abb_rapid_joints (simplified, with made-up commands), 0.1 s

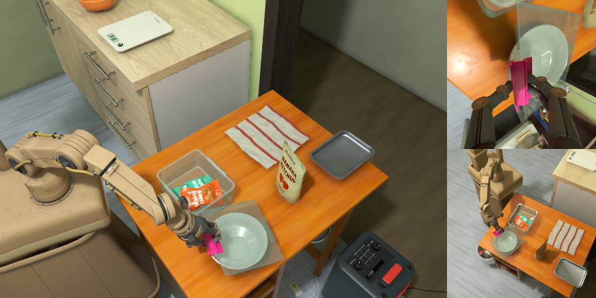R joints 49 53 71 16 47 -78, 420 -301 877, 44 -3 -90, 90 -4 44, 16, tips 0 -17 122, 10 13 123, -10 14 122. Torso joints 420. Camera 291 -746 1773, 24 61 -76, 93 -37 -1
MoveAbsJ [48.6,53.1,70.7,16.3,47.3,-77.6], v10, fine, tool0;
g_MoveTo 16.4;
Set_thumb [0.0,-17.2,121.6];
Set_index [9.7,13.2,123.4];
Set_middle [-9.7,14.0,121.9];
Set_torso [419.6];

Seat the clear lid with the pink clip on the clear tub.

MoveAbsJ [48.4,52.2,68.9,16.4,49.6,-77.6], v80, fine, tool0;
g_MoveTo 1.9;
Set_thumb [0.0,8.8,108.2];
Set_index [9.7,-10.1,112.1];
Set_middle [-9.7,-3.1,114.3];
